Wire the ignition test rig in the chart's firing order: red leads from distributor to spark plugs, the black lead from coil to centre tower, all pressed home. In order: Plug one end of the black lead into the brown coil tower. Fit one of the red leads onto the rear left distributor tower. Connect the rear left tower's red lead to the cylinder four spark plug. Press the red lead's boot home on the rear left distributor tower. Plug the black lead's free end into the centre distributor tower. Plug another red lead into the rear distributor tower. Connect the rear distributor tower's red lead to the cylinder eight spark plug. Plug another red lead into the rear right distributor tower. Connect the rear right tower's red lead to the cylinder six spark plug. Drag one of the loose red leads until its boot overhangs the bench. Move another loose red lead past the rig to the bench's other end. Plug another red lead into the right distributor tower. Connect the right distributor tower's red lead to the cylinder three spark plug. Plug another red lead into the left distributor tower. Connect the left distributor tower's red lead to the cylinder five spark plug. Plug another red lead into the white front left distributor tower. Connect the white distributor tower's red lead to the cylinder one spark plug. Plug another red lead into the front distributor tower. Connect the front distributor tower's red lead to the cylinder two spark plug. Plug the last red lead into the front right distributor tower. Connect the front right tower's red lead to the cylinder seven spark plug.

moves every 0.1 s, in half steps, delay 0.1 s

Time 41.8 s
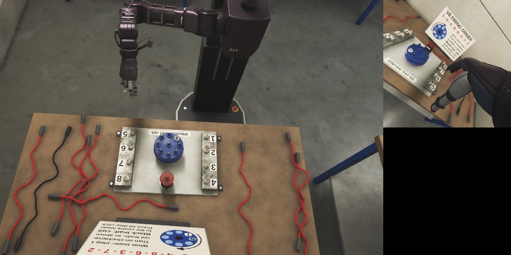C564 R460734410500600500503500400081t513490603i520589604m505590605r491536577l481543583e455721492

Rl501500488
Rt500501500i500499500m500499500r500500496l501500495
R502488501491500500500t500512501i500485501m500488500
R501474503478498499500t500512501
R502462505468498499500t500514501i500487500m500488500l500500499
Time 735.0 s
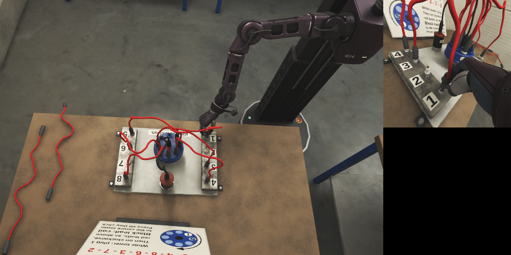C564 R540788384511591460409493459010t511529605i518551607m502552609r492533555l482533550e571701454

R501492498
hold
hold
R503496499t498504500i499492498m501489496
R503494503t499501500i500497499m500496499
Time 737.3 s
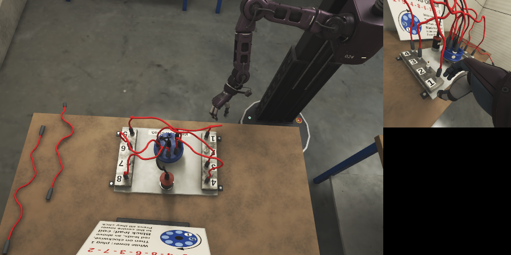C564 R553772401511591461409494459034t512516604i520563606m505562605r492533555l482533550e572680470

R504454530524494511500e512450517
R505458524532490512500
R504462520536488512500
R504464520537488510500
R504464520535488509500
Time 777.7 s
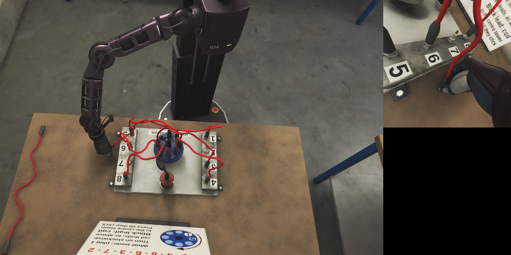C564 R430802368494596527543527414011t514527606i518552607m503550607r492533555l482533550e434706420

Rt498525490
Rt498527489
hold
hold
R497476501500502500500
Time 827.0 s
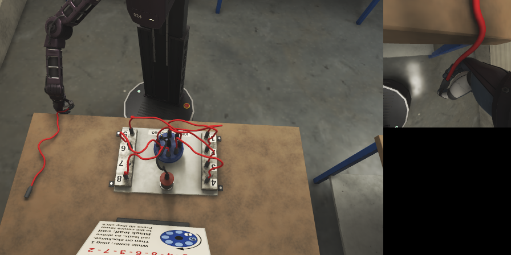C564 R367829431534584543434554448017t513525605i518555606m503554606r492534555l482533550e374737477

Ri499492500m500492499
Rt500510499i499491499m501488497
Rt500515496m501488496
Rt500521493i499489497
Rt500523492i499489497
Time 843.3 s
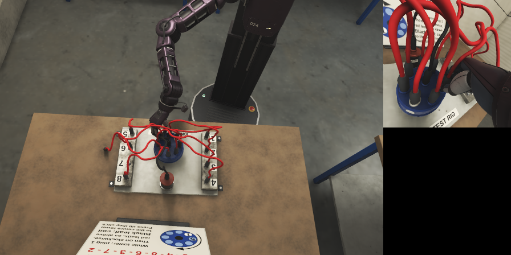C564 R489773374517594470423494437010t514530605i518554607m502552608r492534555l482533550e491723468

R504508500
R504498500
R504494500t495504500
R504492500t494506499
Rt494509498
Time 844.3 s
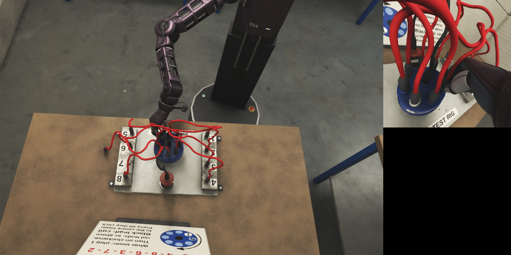C564 R489772374518594472423496437010t510531605i518554607m502553608r492534555l482533550e491722468

R504498500t498502499i500497499m501493497
R500496504t500499500i500499500m500499500
R485476528t500498500i500502500m500502500
R469452558t500496500i499504500m499504500
R460444583t501489500i499509499m500509499
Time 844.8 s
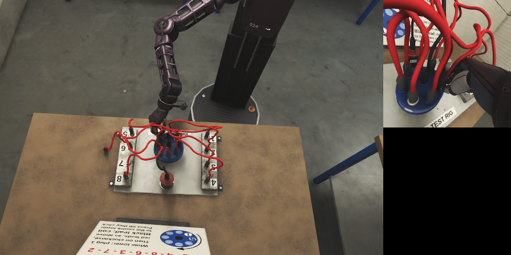C564 R486768378518594471423495437015t510528605i518556607m502555608r492534555l482533550e487719474

R465452587i501506499m502507498
R472464577t502494499i502501499m503503498
R481470562m503499498
R491482540i501497500
R495490520t501500500
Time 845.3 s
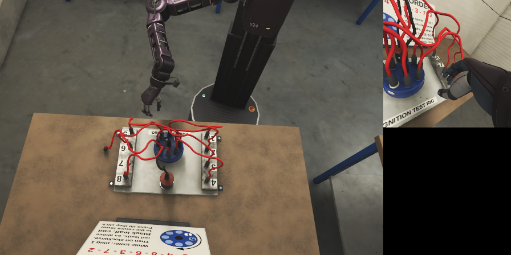C564 R480760395518594471423495437028t512519605i520560606m505560606r492534555l482533550e480713488

R499498506i500499500
R500502500
Rt500501500
hold
hold
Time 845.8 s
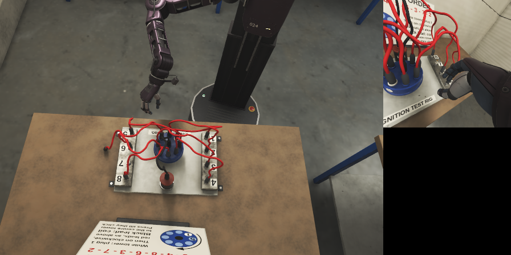C564 R479760396518594471423496437027t513519605i520559606m505559605r492534555l482533550e479712491

R515514463502504501500
R527530426504508500500
R534540410504510500500e537536403
R533538418504508502500
R530534439502506501500
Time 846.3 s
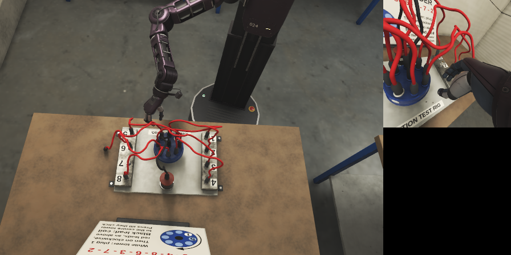C564 R483766383517595473420497440027t513520605i520559606m505559605r492534555l482533550e484717479

R526528457
R520522470
R516518479499502502500
R511510490
hold
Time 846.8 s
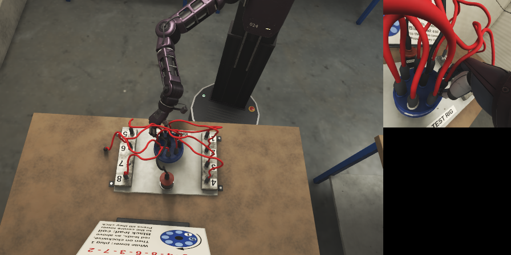C564 R488772374516595473419498442027t513520605i520559606m505559605r492534555l482533550e491722467

hold
hold
hold
hold
Rt501509500i498501500m498492500
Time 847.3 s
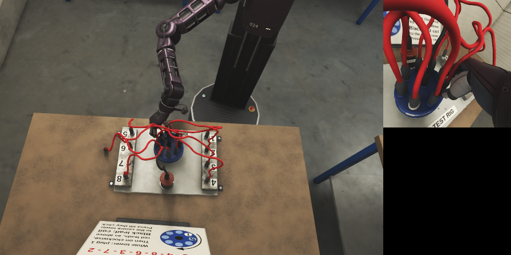C564 R488772374516595473418497442026t513520605i520559606m505559605r492534555l482533550e492722466

Rt501513500i498491500m498492501
Ri499492501m499491501
Rt501510499i500492500m500492499
Rt500514497i500493499m500490497
R501500498t500518495i499490498m501487496
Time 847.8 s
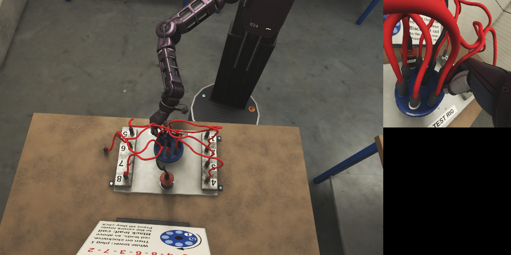C564 R489772374516595473418497442011t514528606i518552607m503551607r492534555l482533550e492722466

Rt500522492m501488496
Rt500524491m501489496
Rt499524491
Rt498525490
hold
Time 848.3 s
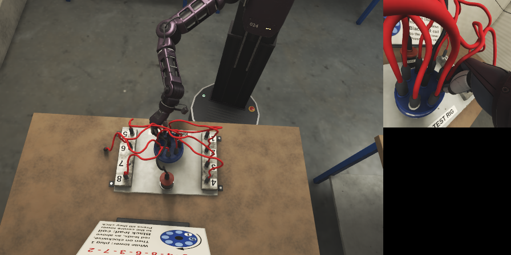C564 R489772373516595473418497442009t514529606i518551607m503550608r492534555l482533550e492722466

hold
R504508500
R504516500497500501500
R506522501
R506526501497498501500
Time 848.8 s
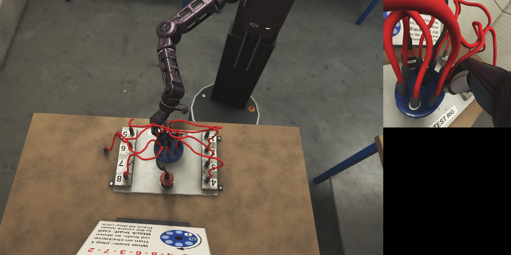C564 R489772373516595471418496443009t513529606i518551607m503551608r492534555l482533550e492722466

R504526500500498496500
R504524500502500490500
R505518498507500499500
R508516497510500511500
R507518499501500513500
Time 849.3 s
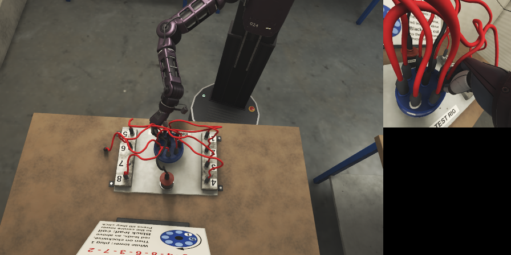C564 R489773374516595472418497442009t513530606i518552607m503551608r492534555l482533550e492723467

R506518501489500506500
R504518500492500499500
R503518497503500493500
hold
R503516497506498496500
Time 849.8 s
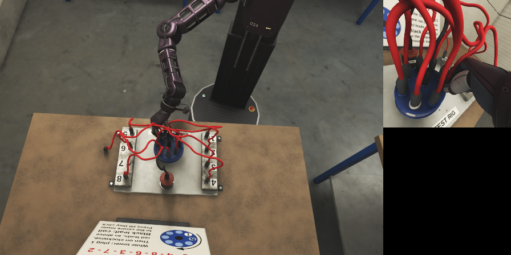C564 R489774374514594469418494443009t513530605i518552607m503552608r492534555l482533550e492724467

hold
hold
hold
hold
R505508498
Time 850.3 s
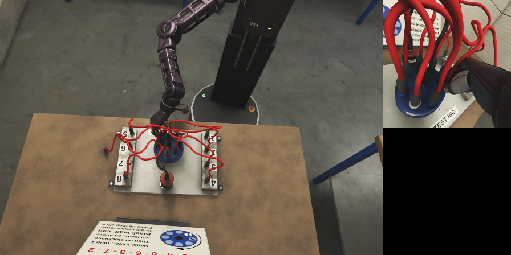C564 R489774374515594470419494442009t513530605i518552607m503552608r492534555l482533550e492724467

R506500501
R504496500
R504494500
R504494500
hold
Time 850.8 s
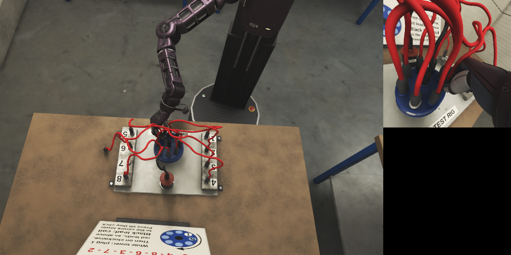C564 R489773374515595471419495442009t513530605i518552607m503552608r492534555l482533550e492723467

R504494500
hold
hold
R504496500t498502499i500495499m501493498
R502494505t501500500i501500500m500499500
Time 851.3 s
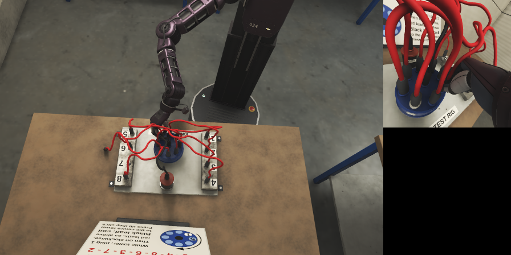C564 R489773374515595471419495442009t513530605i518552607m503552608r492534555l482533550e492723467

R489474530t500498500i499502500m500502500
R475452561t500497500i499504500m499504500e456464559
R466444585t499491499i499507498m500509498
R470452592t500491499i501508498m501507498
R478464578t500494499i502504498m502504498
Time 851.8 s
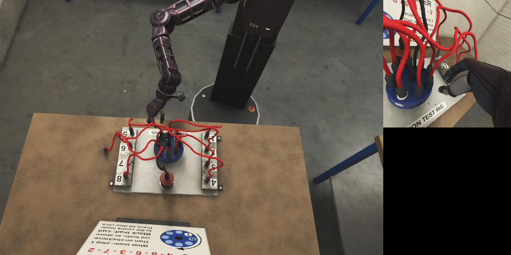C564 R483763388515594471419495442025t513522605i518560606m503560607r492534555l482533550e483716481

R487472562i502500499m502500498
R493484541i501498500m502499499
R497492521
R499498506i500499500
R500502500m500499500
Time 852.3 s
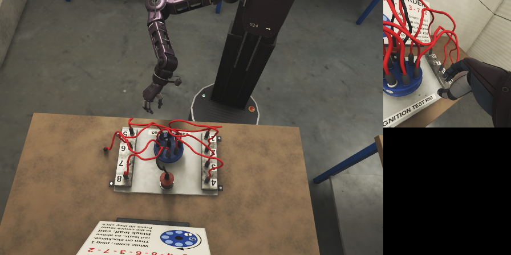C564 R481759397515594471419495442028t513520605i520560606m505560605r492534555l482533550e480712490

hold
hold
hold
R505492524502498501500t500497500i500503500m500504500
R504484546505492502500
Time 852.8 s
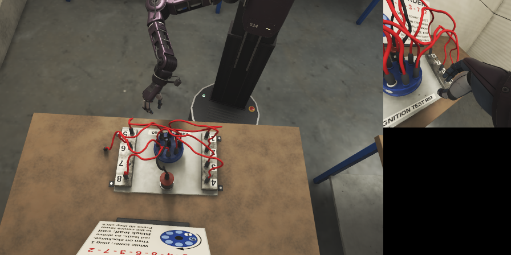C564 R481760398515595472419496442028t513519605i520560605m505559605r492534555l482533550e479711491

R502480554512482503500m500503500
R502482545516472503500
R503486537521466503500
R502486534521464503500
R503484537519464502500
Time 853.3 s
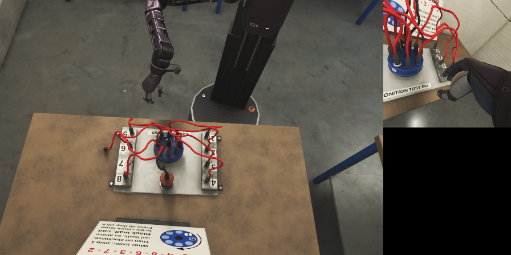C564 R481756409517598489435502424033t513517605i520562605m505562605r492534555l482533550e477705499

R502486538516466503500
R503490528510478502500
R501494512504490500500
R502498501
hold
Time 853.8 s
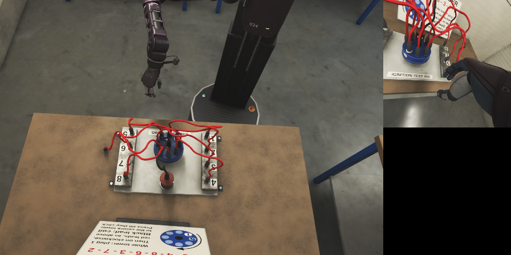C564 R480754415517599499448508415033t513517605i520562605m505562605r492534555l482533550e477702503

hold
hold
hold
B504495500
B510487500
B517478500
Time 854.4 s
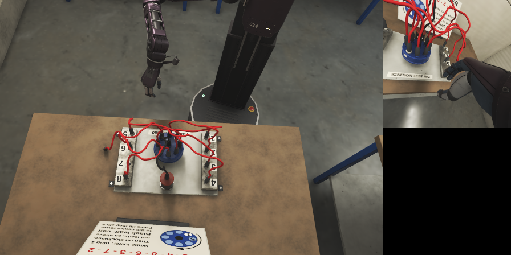C564 R479753414517599499448508415033t513517605i520562605m505562605r492534555l482533550e474702502

B523469499
B529461499
B534456499
B538450499
B540447499
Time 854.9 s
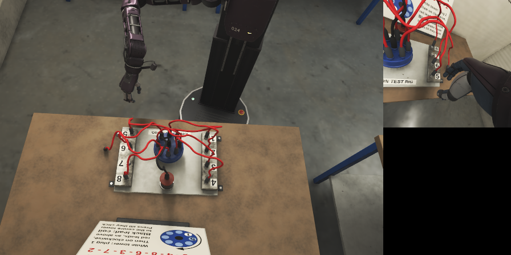C564 R457754406517599499447508415033t513517605i520562605m505562605r492534555l482533550e456702495

B541446499
B540447499
B539448499
B536452500
B532458500
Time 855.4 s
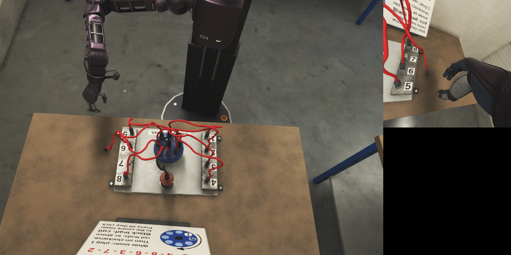C564 R423754393517598499447508415033t513517605i520562605m505562605r492534555l482533550e423702482

B527464499
B521472499
B515481500
B508490500
hold
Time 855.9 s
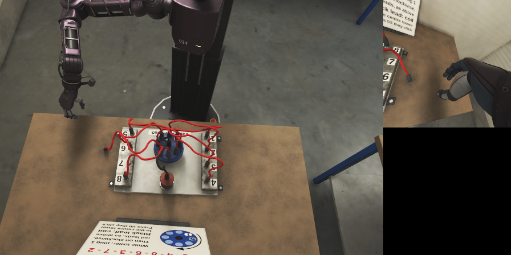C564 R405754386517598499447508416033t513517605i520562605m505562605r492534555l482533550e402702474

hold
hold
hold
hold
hold
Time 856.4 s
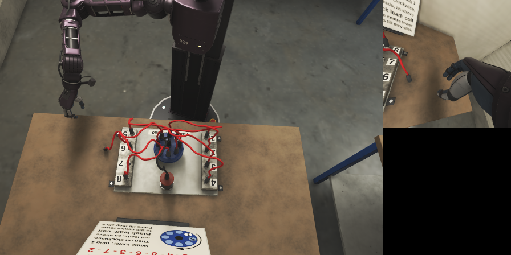C564 R405754386517599499447508416033t513517605i520562605m505562605r492534555l482533550e402702474

hold
R503504497500498500500
R504532477504492502500
R503566455506484501500
R503584440508476501500
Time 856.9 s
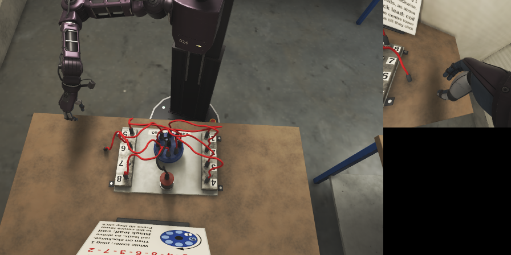C564 R405758384517599501450509414033t513517605i520562605m505562605r492534555l482533550e402703472

R504590438510472502500
R506588439510470502500
R508586444508470501500
R519588454508470501500
R531586466505472502500
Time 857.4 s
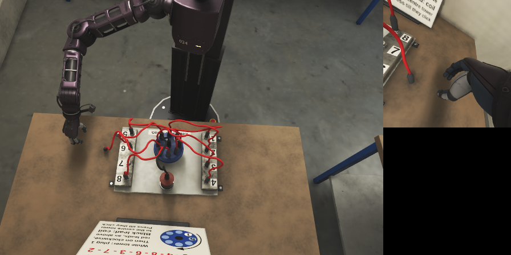C564 R407782368515598514475518405033t513517605i520562605m505562605r492534555l482533550e410718449

R540574481504476502500
R543560493504482502500
R530536501502490501500
R516518503
R506504501
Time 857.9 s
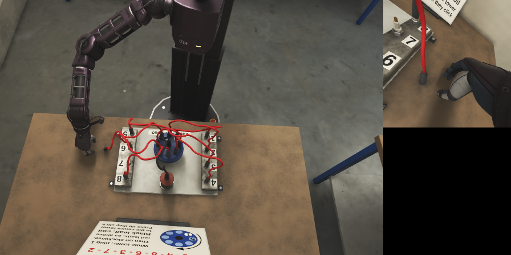C564 R414795366512597519488520403033t513517605i520562605m505562605r492534555l482533550e415725443

R503502499
hold
hold
hold
R523508502504500502500
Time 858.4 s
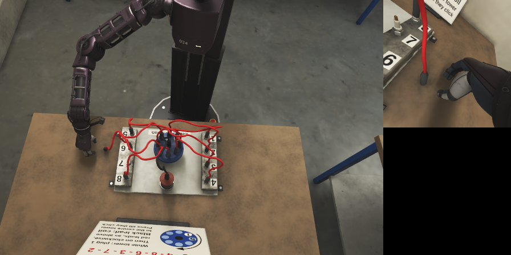C564 R414796366512598519488520403033t513517605i520562605m505562605r492534555l482533550e416726443

R544518500506500501500
R551522499506500501500e511506485
R544518500505500502500
R535514500504500502500
R528510502
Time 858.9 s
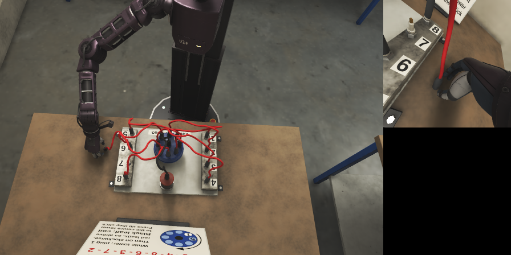C564 R423800366511597523487524404033t513517605i520562605m505562605r492534555l482533550e418727440

R519506502
hold
R504502500
hold
R502502501
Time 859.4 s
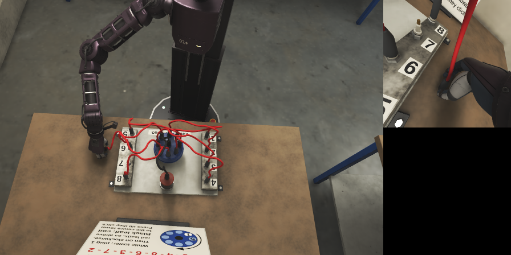C564 R426802366511597523487525404033t513517605i520562605m505562605r492534555l482533550e419728440

hold
hold
hold
Rt501513500i498492500m498490500
Rt501516500i499492501m498492502
Rt501514500i499492501m498492501
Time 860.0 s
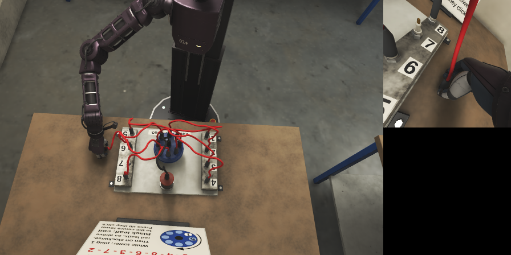C564 R426802366511597523487525404023t513522605i519558606m504558606r492534555l482533550e419728440

Rt501508500i500492500m500490499
R502498501t500507499i499491499m500489498
Rt500511497m501489497
Rt500516494i499491498m501488496
Rt499519494i499490498m501488496
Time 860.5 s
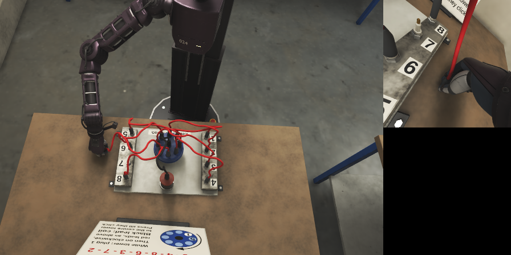C564 R426802366511597523487525404011t514528606i518551607m503551607r492534555l482533550e419728440

Rt499521492
Rt499524490m501488495
hold
hold
hold
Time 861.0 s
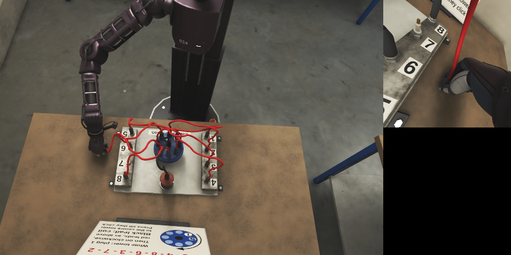C564 R426802366511597523487524404010t514529605i518551607m503551608r492534555l482533550e419728440

R502474501499498497500
R502446501497494497500
R502420501493486490500
R501412503491478487500
R501410503488474483500
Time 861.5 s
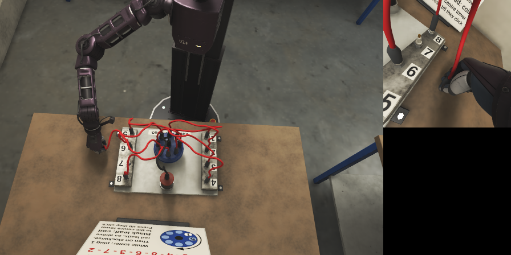C564 R426791366514597521494522403010t513529605i518551607m503551608r492534555l482533550e416724442

R502412501487472481500
R509424489485472480500
R519440471484472482500
R532464453484472482500
R544484441484472482500
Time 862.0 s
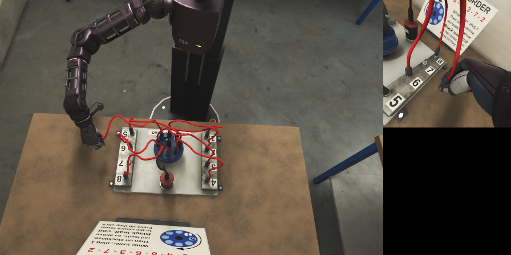C564 R428773362524596514520509402010t513529605i518551607m503551608r492534555l482533550e412719445

R559498441481474483500
R573504450481476485500
R584508470483482488500e528524473
R590510486489488491500e519520487
R573522498e513520495
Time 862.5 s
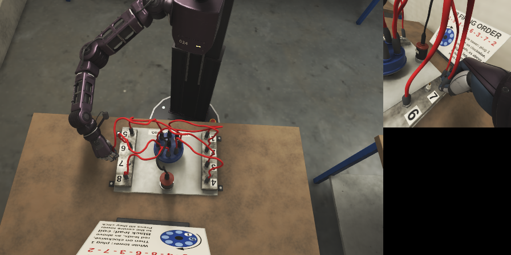C564 R448773350536593506540490409010t513529605i518551607m503551608r492534555l482533550e421726433

R549534503498498499500
R527532503
R513518501
R503508499
hold
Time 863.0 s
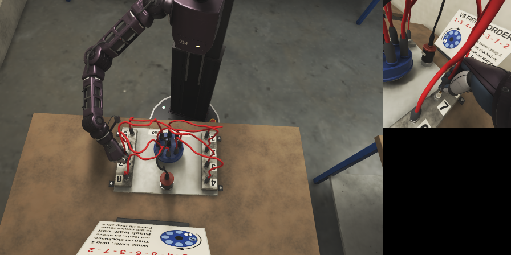C564 R454779350536593506541490409010t513529605i518551607m503551608r492534555l482533550e424729433

R502500501
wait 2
R504512502494500508500
R505524504490502513500
R504528506490502513500
R502520505494502508500
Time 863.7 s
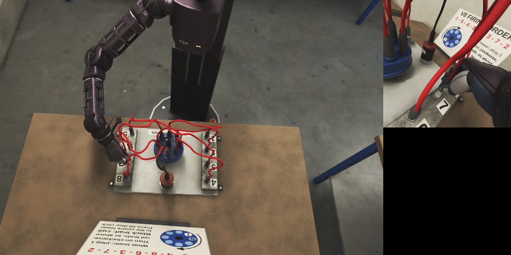C564 R454782350532595502541488410010t513529605i518551607m503551608r492534555l482533550e424730434

hold
R502504501
hold
R503502499
hold
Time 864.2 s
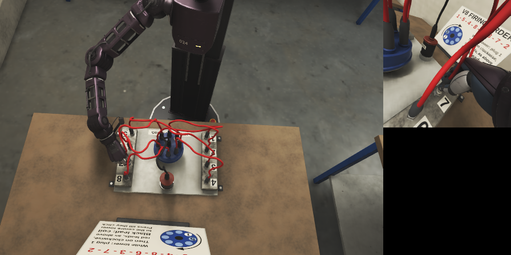C564 R454785350529596500541487410010t513529605i518551607m503551608r492534555l482533550e424731435

hold
hold
hold
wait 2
R504500500
hold
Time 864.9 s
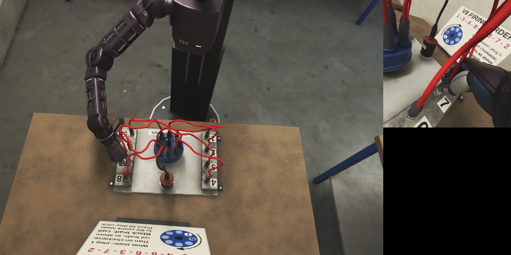C564 R454785350529596500541487410010t513529605i518551607m503551608r492534555l482533550e424731434

hold
hold
hold
R504502502496500498500
R504506502495500496500
R504514502
